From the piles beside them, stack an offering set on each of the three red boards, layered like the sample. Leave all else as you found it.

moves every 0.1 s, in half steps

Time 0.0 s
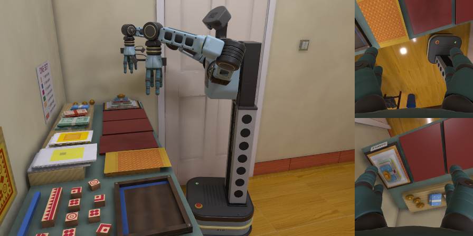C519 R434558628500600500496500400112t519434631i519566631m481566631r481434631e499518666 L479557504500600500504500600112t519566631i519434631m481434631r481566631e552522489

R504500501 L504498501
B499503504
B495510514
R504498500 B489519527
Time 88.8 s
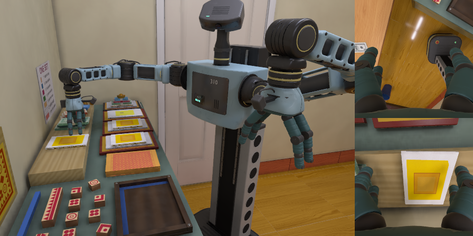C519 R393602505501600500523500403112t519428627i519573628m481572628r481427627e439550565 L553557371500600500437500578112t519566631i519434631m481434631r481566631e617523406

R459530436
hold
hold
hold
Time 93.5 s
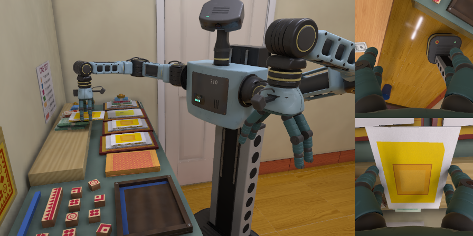C519 R395599540499600500521500402111t519436631i519563631m481563631r481436631e452550591 L553557371500600500437500578112t519566631i519434631m481434631r481566631e617523406

R557500637501496498500
R557500637
R556500636
R556502636501498498500e597508560 Le500500500
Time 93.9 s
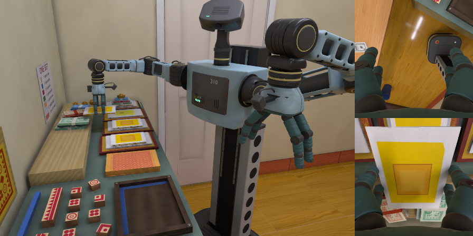C519 R403599563499600500523500403111t519436631i519563631m481563631r481436631e467550605 L553557371500600500437500578112t519566631i519434631m481434631r481566631e617523406

R556500636501498498500e596510551
R557500637501496498500e595512542
R557500637
R556504636
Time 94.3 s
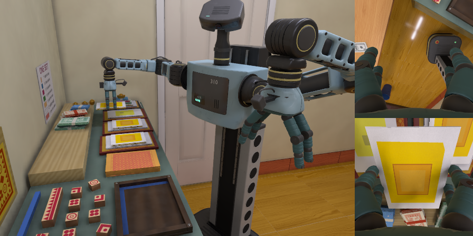C519 R413599588500600499525499403111t519436631i519563631m481563631r481436631e483552613 L553557371500600500437500578112t519566631i519434631m481434631r481566631e617523406

R554514634
R552528628502498501500
R546554611e563510510
R538576588e545514505
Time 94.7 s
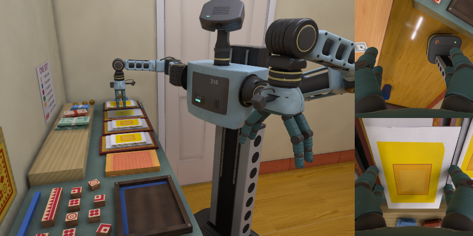C519 R421605608500600499525499403111t519436631i519563631m481563631r481436631e496552616 L553557371500600500437500578112t519566631i519434631m481434631r481566631e617523406

R528584560e527518502
R517576539
R510556519
R505536509
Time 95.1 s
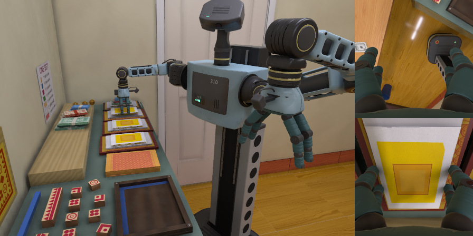C519 R424617615500600500526500403111t519436631i519563631m481563631r481436631e500554616 L553557371500600500437500578112t519566631i519434631m481434631r481566631e617523406

R504518501500500500500
hold
hold
R500498500
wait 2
Rt500503501i500494502m500495502r500505502
R502500501t500501500i500501500m500501500r500501500
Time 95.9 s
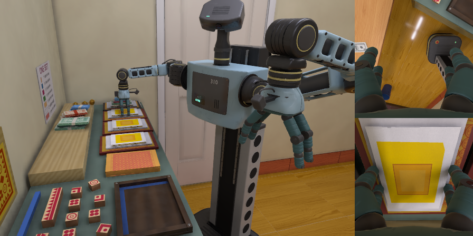C519 R424618615500600500526500403111t519436631i519563631m481563631r481436631e500555616 L553557371500600500437500578112t519566631i519434631m481434631r481566631e617523406

Rt500498500i500502500m500502500r500498500
R502494501t500496499i500504499m500504499r500496499
R501460498t500493498i500506498m500506498r500493498
R498422495t500495498i500505498r500495498
R490390481m500503498
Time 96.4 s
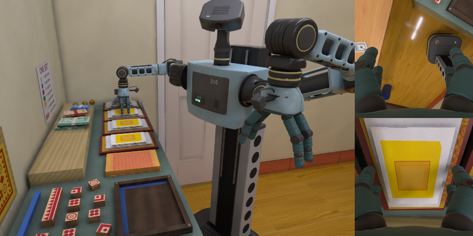C519 R424613615500600500526500403112t519430629i519569629m481569630r481430629e500554616 L553557371500600500437500578112t519566631i519434631m481434631r481566631e617523406

R480382464t500500499i500501499r500499499e475482499
R459404434e447488494
R442438408500502500500e425492489
R430470388e410496482
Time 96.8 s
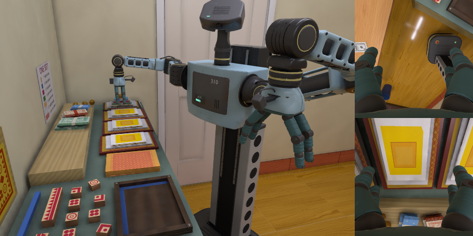C519 R418597606500600500525500403112t519430628i519570629m481570629r481429628e494551616 L553557371500600500437500578112t519566631i519434631m481434631r481566631e617522406

R425488380500504500500
R424496377
R425498375500504500500
R425500375
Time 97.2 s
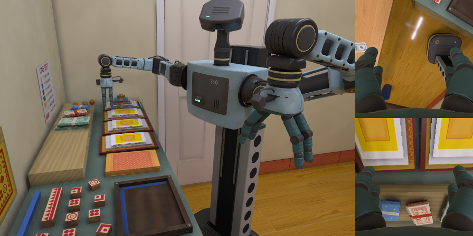C519 R406596586500600500523500403112t519430628i519570629m481570628r481429628e477550611 L552557371500600500437500578112t519566631i519434631m481434631r481566631e617523406

R425500375497504501500
R426500378497504501500
R426498378499504502500
R426502378499504502500
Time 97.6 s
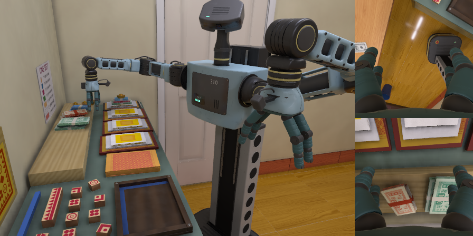C519 R393596565501600500521500402112t519430628i519570629m481570628r481429628e460550600 L552557371500600500437500578112t519566631i519434631m481434631r481566631e617523406

R426506378
R430512384e423498401 Le500498500
R436516395499502502500
R457512429
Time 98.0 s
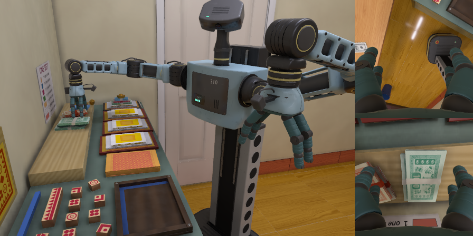C519 R382597548501600500520500402112t519430628i519570629m481570628r481429628e447550584 L552557371500600500437500578112t519566631i519434631m481434631r481566631e617523406

R478506463
hold
hold
hold
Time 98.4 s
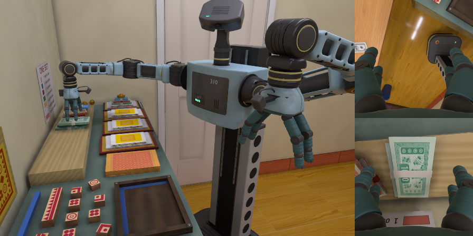C519 R378599541501600500519500402112t519430628i519570629m481570628r481429628e444550579 L553557371500600500437500578112t519566631i519434631m481434631r481566631e617523406

R501500503
R501506503t500509503i500489503m500490503r500512503
R500518504
R500526504t500509502i500491502r500509502
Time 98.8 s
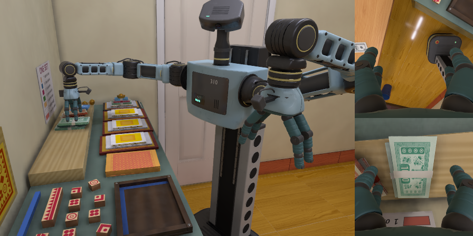C519 R378600541500600500519500402111t519436630i519563631m481564630r481437630e444550579 L553557371500600500437500578112t519566631i519434631m481434631r481566631e617523406

R501528503t500507501i500494501m500493501r500507501
R501526503t500505500i500495500m500495500r500505500
R502522501t500505500i500495500m500495500r500505500
R502516501t500504500i500496500m500496500r500505500
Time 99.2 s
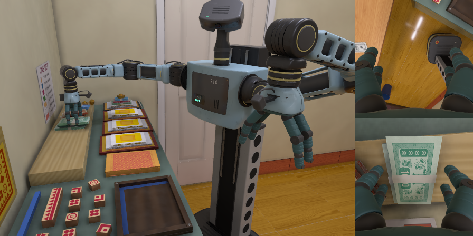C519 R378605541501600500519500402096t519444631i519557631m481557631r481444631e444551579 L553557371500600500437500578112t519566631i519434631m481434631r481566631e617523406

Rt500501500i500499500m500499500r500501500
Rt500505501i500493501m500493501r500507501
Rt500501500i500498500m500498500r500501500
Rt500503501i500496501m500496501r500505501
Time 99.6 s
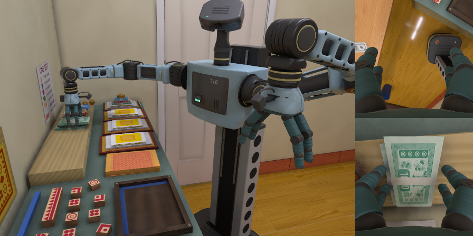C519 R378606541500600500519500402088t519448632i519552632m481552632r481448632e444552579 L553557371500600500437500578112t519566631i519434631m481434631r481566631e617523406

Rt500498499i500502499m500502499r500499499
Rt500504499i500496499m500496499r500504499
Rt500510499i500490499m500490499r500510499
R500498500t500511500m500489500
Rt500504500i500494500m500494500r500507500
